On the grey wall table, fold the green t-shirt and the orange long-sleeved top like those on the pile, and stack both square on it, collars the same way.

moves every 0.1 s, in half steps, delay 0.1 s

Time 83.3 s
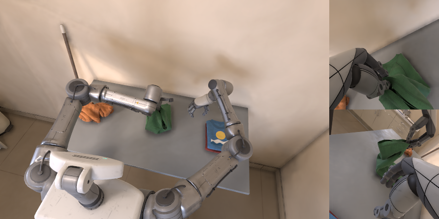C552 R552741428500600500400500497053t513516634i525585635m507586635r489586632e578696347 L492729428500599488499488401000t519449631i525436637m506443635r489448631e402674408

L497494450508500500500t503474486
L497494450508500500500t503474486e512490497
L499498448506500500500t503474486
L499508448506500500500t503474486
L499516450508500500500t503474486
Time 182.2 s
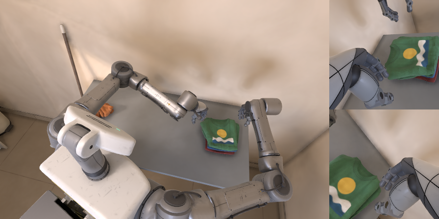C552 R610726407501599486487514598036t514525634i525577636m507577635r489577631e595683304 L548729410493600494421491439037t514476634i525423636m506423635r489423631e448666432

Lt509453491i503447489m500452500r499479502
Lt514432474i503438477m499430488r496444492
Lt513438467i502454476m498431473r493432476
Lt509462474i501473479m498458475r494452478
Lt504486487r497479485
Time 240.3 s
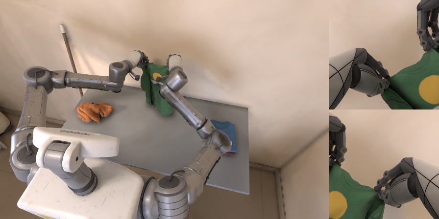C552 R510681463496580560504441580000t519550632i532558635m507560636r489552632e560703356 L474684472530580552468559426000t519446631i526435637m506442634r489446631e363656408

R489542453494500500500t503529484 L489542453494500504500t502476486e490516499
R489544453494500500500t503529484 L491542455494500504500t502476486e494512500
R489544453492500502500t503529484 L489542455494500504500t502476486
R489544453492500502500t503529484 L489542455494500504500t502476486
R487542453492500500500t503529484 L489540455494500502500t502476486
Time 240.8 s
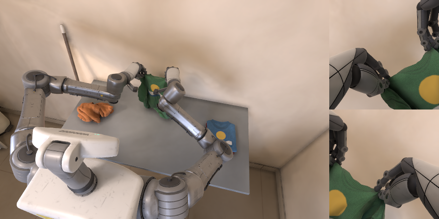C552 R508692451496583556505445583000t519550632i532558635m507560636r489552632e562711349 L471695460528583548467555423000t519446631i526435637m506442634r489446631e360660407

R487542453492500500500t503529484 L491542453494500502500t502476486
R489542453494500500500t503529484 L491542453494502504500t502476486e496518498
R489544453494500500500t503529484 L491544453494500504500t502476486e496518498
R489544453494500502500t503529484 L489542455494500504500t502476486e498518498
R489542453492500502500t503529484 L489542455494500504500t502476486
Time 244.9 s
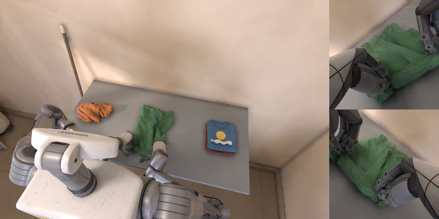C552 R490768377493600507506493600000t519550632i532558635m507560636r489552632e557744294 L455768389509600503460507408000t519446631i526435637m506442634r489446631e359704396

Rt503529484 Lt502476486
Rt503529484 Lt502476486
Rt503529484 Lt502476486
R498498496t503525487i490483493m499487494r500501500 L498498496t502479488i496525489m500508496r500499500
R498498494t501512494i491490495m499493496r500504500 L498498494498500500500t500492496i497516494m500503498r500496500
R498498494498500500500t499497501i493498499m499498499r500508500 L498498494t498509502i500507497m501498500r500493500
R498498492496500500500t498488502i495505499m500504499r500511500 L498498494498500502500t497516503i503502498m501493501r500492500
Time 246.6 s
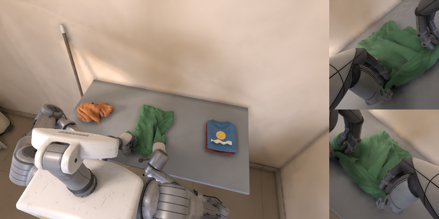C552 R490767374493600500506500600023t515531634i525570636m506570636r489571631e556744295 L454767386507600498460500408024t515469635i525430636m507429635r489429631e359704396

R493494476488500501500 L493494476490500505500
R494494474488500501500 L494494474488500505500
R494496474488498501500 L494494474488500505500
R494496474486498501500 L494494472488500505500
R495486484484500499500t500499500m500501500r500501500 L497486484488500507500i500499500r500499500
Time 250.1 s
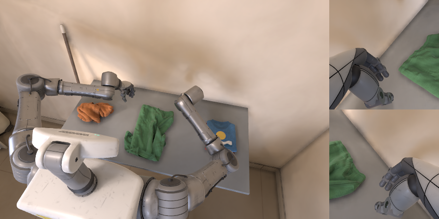C552 R531736436501600491488509599035t514525634i525577636m506577636r489577631e567714340 L446736456496600493445491417036t514475635i525423635m507423635r489423631e353663405

R477534523504506500500
R472542526506508500500
R471540524506508498500
R471540522506508498500
R473540524506508500500
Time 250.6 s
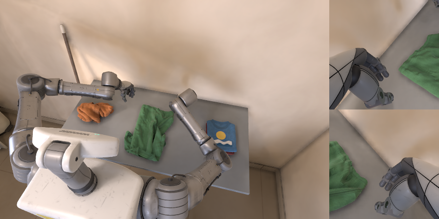C552 R525745442501600494494506600035t514525634i525577636m506577636r489577631e562719342 L446736456496600493445491417036t514475635i525423635m507423635r489423631e353663405

R473540524506508500500
R473542524506508500500
R473542524506508500500
R475540523506506500500
R481534515504504500500
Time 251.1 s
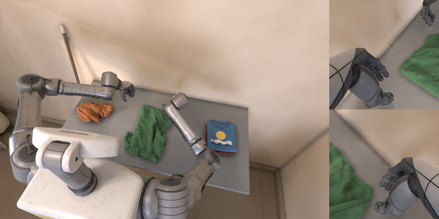C552 R518756449500600499501501600035t514525634i525577636m506577636r489577631e552724344 L446736456496600493445491417036t514475635i525423635m507423635r489423631e353663405

R490528507504504500500
R494526502
R494526500504502498500
R494528502504502498500
R492526502504502500500
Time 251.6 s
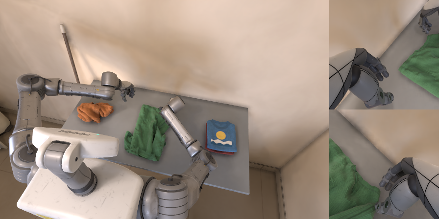C552 R515764452501600501504498600035t514525634i525577636m506577636r489577631e547728344 L446736456496600493445491417036t514475635i525423635m507423635r489423631e353663405

R494526502
R496524502502502500500e490504501
R498514500502502500500e494500504
R498504498e496498504
hold
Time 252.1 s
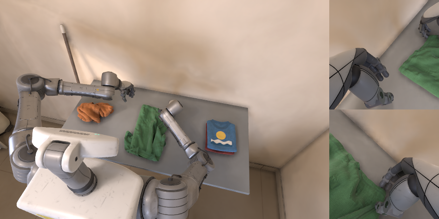C552 R514770453500600503505497600035t514525634i525577636m506577636r489577631e545730343 L446736456496600493445491417036t514475635i525423635m507423635r489423631e353663405

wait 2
R500500498
R500502498
R500504498
R500504498
R500504498
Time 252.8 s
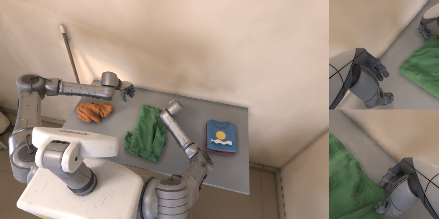C552 R514771453500600503505497600035t514525634i525577636m506577636r489577631e545730343 L446736456496600493445491417036t514475635i525423635m507423635r489423631e353663405

R500504498
Rt500499500
R500502498
hold
R500504498
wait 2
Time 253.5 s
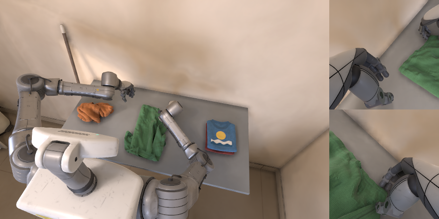C552 R514772453500600503505497600036t514525634i525577636m506577636r489577631e544730343 L446736456496600493445491417036t514475635i525423635m507423635r489423631e353663405

Rt500501500i500499500m500499500r500499500
R500504496t500504499i500497499m500498499r500495500
R500504494t501510498i499494499m500497499r500494500
Rt502519496i499490498m500495499r500495500
R500504496t502527492i499486497m500493498
R500504496t503528489i499484495m500491497r500497500
R500502494t501519492m500492498r500496500
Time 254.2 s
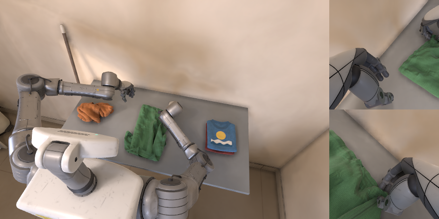C552 R514773452500600503505497600011t517542631i524566633m506571634r489571631e544731343 L446736456496600493445491417036t514475635i525423635m507423635r489423631e353663405

Rt499509497i499492498r500495500
R500500494t499508498m500496500r500496500
R500504494t499507498r500496500
Rt499506499r500496500
R500506494t499504499i499492498m500497500 L500500498
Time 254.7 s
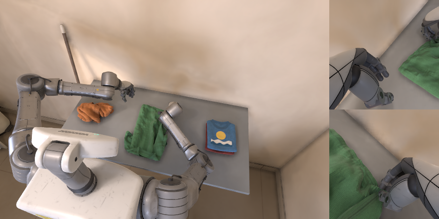C552 R514773452500600504505496600000t519549629i524564634m507565633r489565632e544731342 L446736456496600493445492417036t514475635i525423635m507423635r489423631e353663405

Rt499507497i499490497m500496499r500498500
R500506492t500509496i499489497m500495499r500498500
R500508492t500513494i499486495m499494498
R500508492t501518491i498484494m499493497
R500508492t501520490i498483493m499492497r500499500
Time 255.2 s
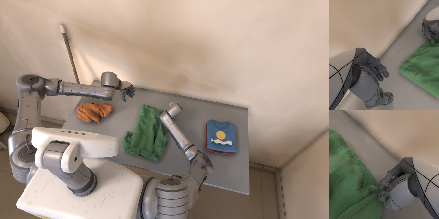C552 R514773451500600504506496600000t519549630i525563634m507563634r489561632e545732341 L446736456496600493445491417036t514475635i525423635m507423635r489423631e353663405

R501508490t502521490i497482493m500492497r500499500
Rt502521489
R500508492t502521489i497481493m500492497r500498500
R500508492t502522489
R500508492t502522489i497480492m500491497
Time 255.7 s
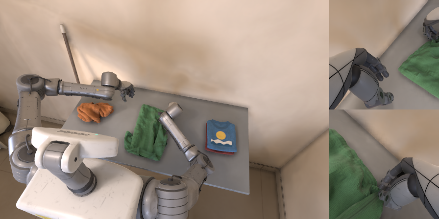C552 R514773451500600504505496600000t519550630i525563635m506562634r489560632e545732341 L446736456496600493445491417036t514475635i525423635m507423635r489423631e353663405

Rt502522488r500499500
Rt502523488i496480492m500490496r500498500
R500508494t502523488i496479492
Rt502523488
Rt502524487i496479491
Rt502525487m500490496r500499500
Rt502525487i497479491
Rt502525487
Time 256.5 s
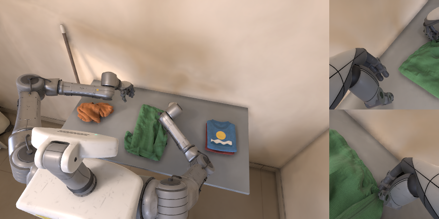C552 R513773450500600504505496600000t519550631i523563636m507560635r489556632e545732341 L446736456496600493445492417036t514475635i525423635m507423635r489423631e353663405

Rt502525486i497478490
Rt502525487m499489495r500499500
Rt502525487
Rt503525487
R502504496t503525487
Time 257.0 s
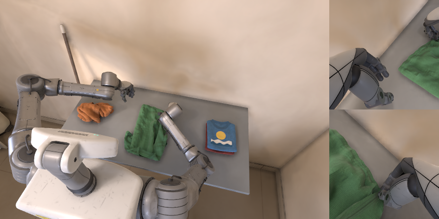C552 R513773450500600504505496600000t519550631i518563635m506559634r489555632e545732341 L446736456496600493445492417036t514475635i525423635m507423635r489423631e353663405

R500482498t503525487
R496456500t503525487i503477491
R494438500t503525486
R494434498t503525486
R494434500498500500500t503526486
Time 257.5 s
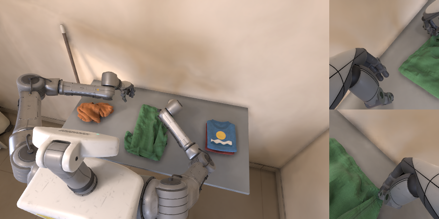C552 R513764450500600504506496600000t519550631i518562636m506558635r489555632e546730342 L446736456496600493445491417036t514475635i525423635m507423635r489423631e353663405

R492436502t503526486i503477490
R490438503502500500500t503526486
R488438503504500500500t503526486
R488436503506500500500t503526486
R488436503506500498500t503526486
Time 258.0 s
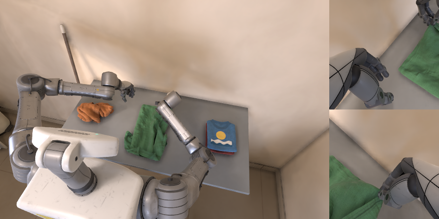C552 R510746452500600506506494600000t519550631i519562636m506558635r489555632e547725348 L446736456496600493445491417036t514475635i525423635m507423635r489423631e353663405

R486436501506500498500t503526486m500491495
R486438503t503526486e500474526
R486438503504500500500t503526486e500472526
R488436503506500500500t503526486
R486436503506500500500t503526486
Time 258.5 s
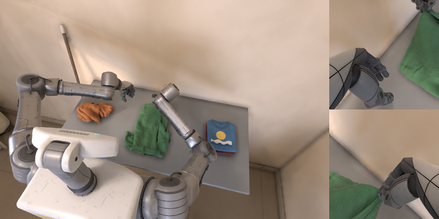C552 R506730453501599511506489599000t519550631i519562636m506558635r489555632e547719354 L446736456496600493445491417036t514475635i525423635m507423635r489423631e353663405

R488438501506500498500t503526486
R490440501506500498500t503526486
R494444502504500500500t503526486
R496444502504500500500t503526486
R496446502506500500500t503526486
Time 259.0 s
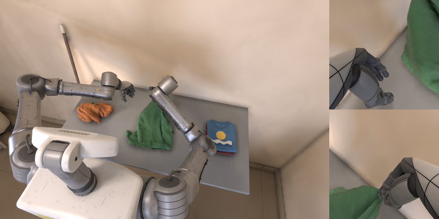C552 R504716454501599514506486599000t519550631i519562636m506558635r489555632e546714358 L446736456496600493445491417036t514475635i525423635m507423635r489423631e353663405

R496444502506500500500t503526486
R496446500504500500500t503526486
R496444502504500498500t503526486
R496450502504500498500t503526486
R496468500504500500500t503526486
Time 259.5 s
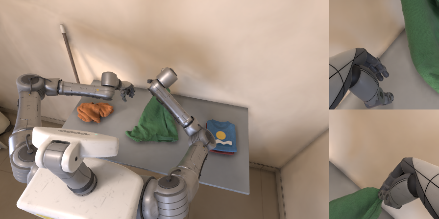C552 R503701456502598519506481598000t519550631i519562636m506558635r489555632e545707364 L446736456496600493445491417036t514475635i525423635m507423635r489423631e353663405

Rt503526486
Rt503526486
Rt503526486
Rt503526486
Rt503526486
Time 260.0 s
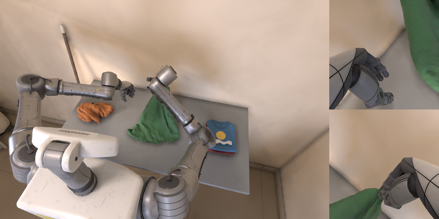C552 R502700456501598520506480598000t519550631i519562636m506558635r489555632e545707364 L446736456496600493445491417036t514475635i525423635m507423635r489423631e353663405

Rt503526486
Rt503526486
Rt503526486
Rt503526486
Rt503526486
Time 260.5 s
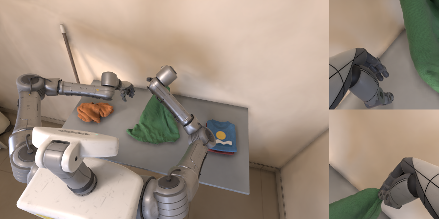C552 R502700456501598520506480598000t519550631i519562636m506558635r489555632e545707364 L446736456496600493445491417036t514475635i525423635m507423635r489423631e353663404

Rt503526486
Rt503526486
Rt503526486
Rt503526486
Rt503526486
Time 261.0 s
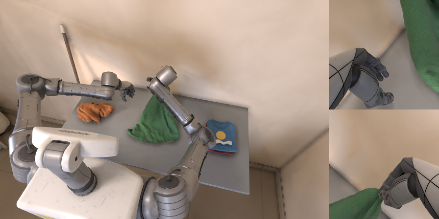C552 R502700456501598520506480598000t519550631i519562636m506558635r489555632e545707364 L446736456496600493445491417036t514475635i525423635m507423635r489423631e353663405

Rt503526486
Rt503526486
R502488492502500500500t503526486 L494494500502506498500t500501500i500499500m500499500r500499500
R503472486506500500500t503526486 L482486503506516494500
R501460482510500499500t503526486e512490501 L470480506509524490500i500498500m500499500r500499500
R499458480510500499500t503526486 L466478506511528489500t500501500i500499500r500499500e459482482
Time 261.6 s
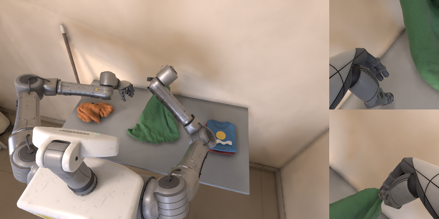C552 R503697455501598522506478597000t519550631i519562636m506558635r489555632e545706364 L444735457497600495441494420037t514476635i525423635m507422635r489422631e351662403

R499458478510500499500t503526486 L468478506511530489500t500502500i500499500m500499500r500499500e463480480
R503458480510500501500t503526486 L469478508509528488500r500499500
R505460480508500500500t503526486 L467480508509528490500i500499500m500499500r500499500
R503458480508500500500t503526486 L467480508509528490500m500499500r500499500
R501458480510500499500t503526486 L467480508509528488500t500501500i500498500m500499500r500498500
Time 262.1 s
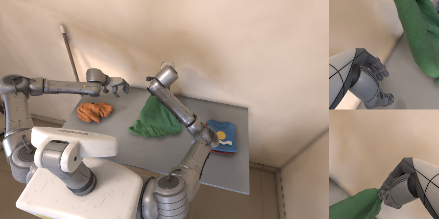C552 R503686450502595531506469595000t519550631i519562636m506558635r489555632e548703363 L435729460507600504420508440040t514478634i525421635m507421636r489421632e338655397

R501458480510500499500t503526486 L467480508509528488500i500499500m500499500r500499500
R503456480510500501500t503526486 L469478508509528488500t500502500i500498500m500498500r500498500
R505454482510500501500t503526486 L473476508507526486500
R505454482510500499500t503526486 L477474509505526484500t500502500i500498500m500498500r500498500
R505452482510500499500t503526486 L478476507505526484500t500502500i500498500m500498500r500498500
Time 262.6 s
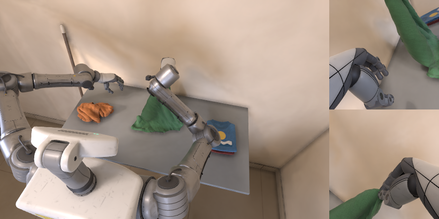C552 R503676447502592539505461592000t519550631i519562636m506558635r489555632e550701364 L428725463519598508411521460044t514479634i525419635m507419636r489418632e335651394

R503452482508500500500t503526486 L478476507505526484500t500502500m500498500r500498500
R503452482508500500500t503526486 L478476507503526482500t500503500i500498500m500498500r500498500
R503452482510500499500t503526486 L478476507503528482500
R505452484510500499500t503526486 L477476509505528482500t500503500i500497500m500498500r500498500
R505462486508500500500t503526486 L484480505503522486500i500498500r500498500
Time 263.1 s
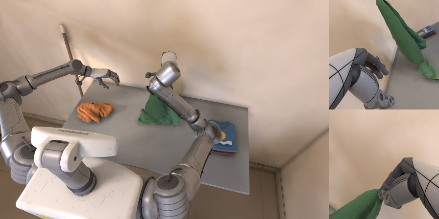C552 R504662443503588548505452588000t519550631i519562636m506558635r489555632e551695366 L421717466537593505409538486050t513483634i525416635m507416636r489416631e331666392

R505480490t503526486
Rt503526486
Rt503526486 L502498498
Rt503526486
R500498498t503526486
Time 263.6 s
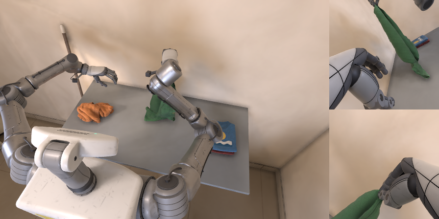C552 R504658442503587550505450587000t519550631i519562636m506558635r489555632e551695366 L420716467542591503410542492053t513484634i525415635m507415636r489414631e332668392

Rt503526486
Rt503526486 L502498496502500500500
Rt503526486 L504496494
Rt503526486
Rt503526486
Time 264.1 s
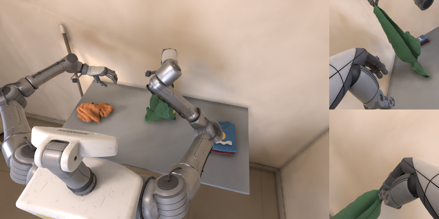C552 R504658442503587550505450587000t519550631i519562636m506558635r489555632e551695366 L420716467542591504410542492053t513484634i525415635m507415636r489414631e332668392

Rt503526486
Rt503526486
Rt503526486
Rt503526486
Rt503526486
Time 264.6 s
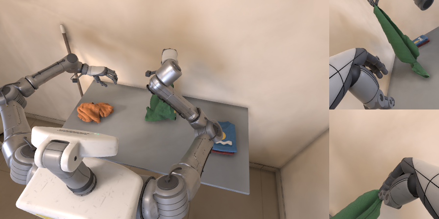C552 R504658442503587550505450587000t519550631i519562636m506558635r489555632e551695366 L420716467542591504410542492053t513484634i525415635m507415636r489414631e332668392

Rt503526486
Rt503526486
Rt503526486
Rt503526486
Rt503526486
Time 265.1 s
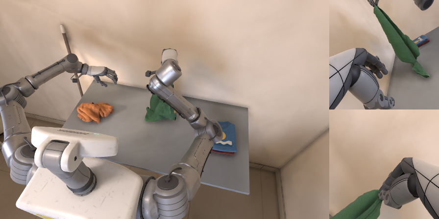C552 R504658442503587550505450587000t519550631i519562636m506558635r489555632e551695366 L420716467542591504410542492053t513484634i525415635m507415636r489414631e332668392

Rt503526486
Rt503526486
Rt503526486
Rt503526486
Rt503526486
Rt503526486
Rt503526486
Rt503526486
Rt503526486
R502496494500498500500t503526486
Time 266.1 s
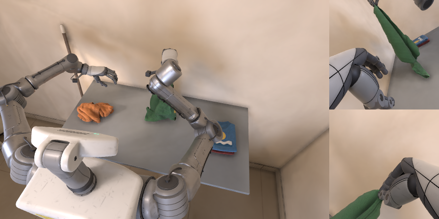C552 R504658442503587550505450587000t519550631i519562636m506558635r489555632e551695366 L420716467542591504410542492053t513484634i525415635m507415636r489414631e332668392

R501484490502488500500t503526486
R499470484504478500500t503526486
R499462482504474500500t503526486 L502498496
R497460480504472502500t503526486
R495462482504472502500t503526485
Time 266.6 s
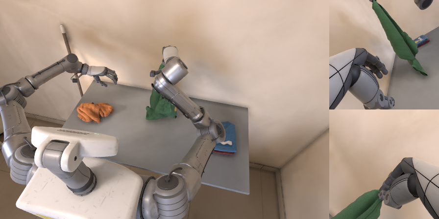C552 R503653440495586551492449585000t519550631i519562636m506558635r489555632e553693366 L420716467542591504410542492053t513484634i525415635m507415636r489414631e332668392

R497464482504472502500t503526486
R497464482506472502500t503526486
R497462482506472502500t503526486
R497462482504472502500t503526486
R497462484504472502500t503526486
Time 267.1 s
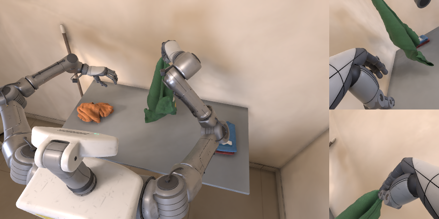C552 R501642435479583551469445578000t519550631i519562636m506558635r489555632e558689364 L420716467542591504410542492053t513484634i525415635m507415636r489414631e332668392

R497464484504472502500t503526486
R499466484504472500500t503526486
R499476486502472500500t503526486
R501488490502474502500t503526486
R500496492500474502500t503526486
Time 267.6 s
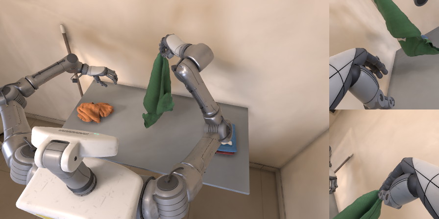C552 R499636432466582546452443566000t519550631i519562636m506558635r489555632e560685364 L420716467542591504410542492053t513484634i525415635m507415636r489414631e332668392

R502498492500472500500t503526486
R500496492500472500500t503526486
R500496492500472500500t503526486
R500496492500474502500t503526486
R500496492500474502500t503526486
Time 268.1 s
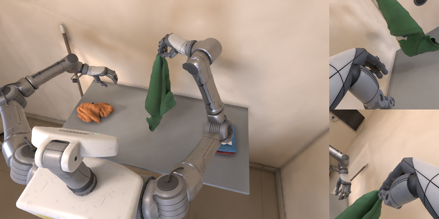C552 R499635431456582537437443552000t519550631i519562636m506558635r489555632e560684364 L420716467542591504410542492053t513484634i525415635m507415636r489414631e332668392

R498496492500472500500t503526486
R498496494500472500500t503526486
R498496494500472500500t503526486
R500498492500472500500t503526486
R500496492500474500500t503526486
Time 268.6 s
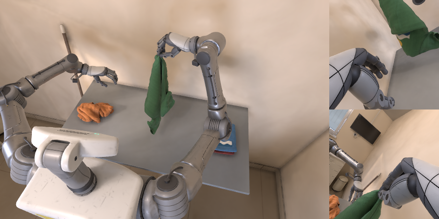C552 R498635429449582526427443537000t519550631i519562636m506558635r489555632e559682366 L420716467542591504410542492053t513484634i525415635m507415636r489414631e332668392

R500496492500474500500t503526486
R498496494500474500500t503526486
R498496494500472500500t503526486
R498496494500472500500t503526486
R498496492500474500500t503526486
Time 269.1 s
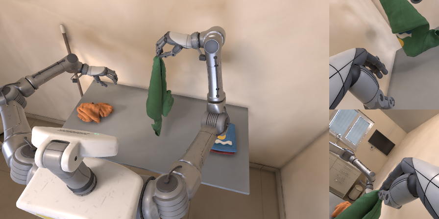C552 R497634428444582512420443517000t519550631i519562636m506558635r489555632e555678369 L420716467542591504410542492053t513484634i525415635m507415636r489414631e332668392

R498496492500474500500t503526486
R498496492500472500500t503526486
R498496494500472500500t503526486
R498496494500474500500t503526486e483468515
R498496494500474498500t503526486e493460510 Le510498507
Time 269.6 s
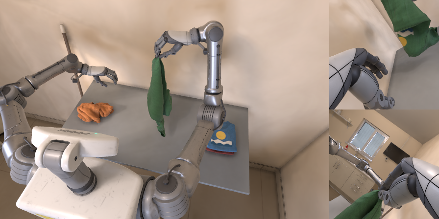C552 R496634426442582498418442497000t519550631i519562636m506558635r489555632e550672373 L420716467542591504410542492053t513484634i525415635m507415636r489414631e332668392

R498496492500472498500t503526486e496454506
R498496492500472500500t503526486e496450506
R496498492500474500500t503526486e492452508 Le510506507
R498496492500474500500t503526486e485452509 Le510510507
R498496492500474500500t503526486e481452509
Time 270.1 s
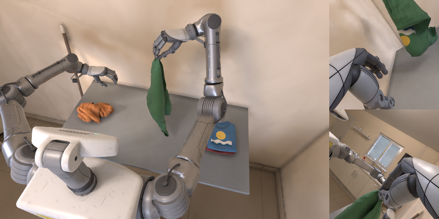C552 R495634425445582484421443477000t519550631i519562636m506558635r489555632e549662375 L420716467542591504410542492053t513484634i525415635m507415636r489414631e332667392

R498498494500484500500t503526486
R500498496t503526486
Rt503526486
Rt503526486
Rt503526486
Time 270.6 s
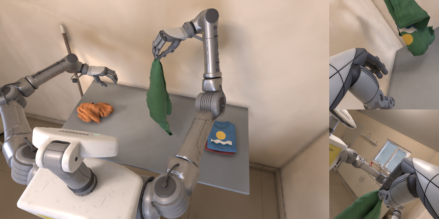C552 R495633424447582479424443470000t519550631i519562636m506558635r489555632e548656376 L420716467542591504410542492053t513484634i525415635m507415636r489414631e332668392

Rt503526486
R502498496t503526486
R502498494t503526486
Rt503526486
Rt503526486
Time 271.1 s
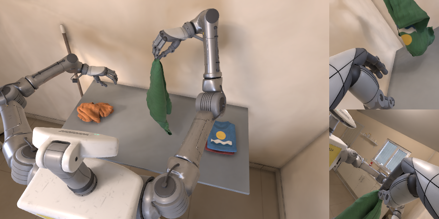C552 R495633424447582479424443470000t519550631i519562636m506558635r489555632e548656376 L420716467542591504410542492053t513484634i525415635m507415636r489414631e332668392

Rt503526486
R502500496t503526486
Rt503526486
Rt503526486
Rt503526486
Rt503526486
Rt503526486
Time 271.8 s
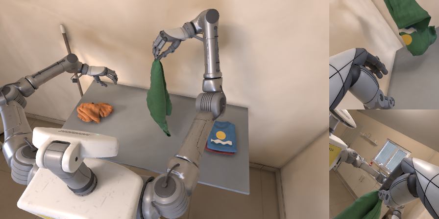C552 R495634424447582479424443470000t519550631i519562636m506558635r489555632e548656376 L420716467542591504410542492053t513484634i525415635m507415636r489414631e332668392

Rt503526486
Rt503526486
Rt503526486
Rt503526486
Rt503526486
Rt503526486
Rt503526486
R500498492t503526486 L506494494496502502500t500499500i500501500m500501500r500501500
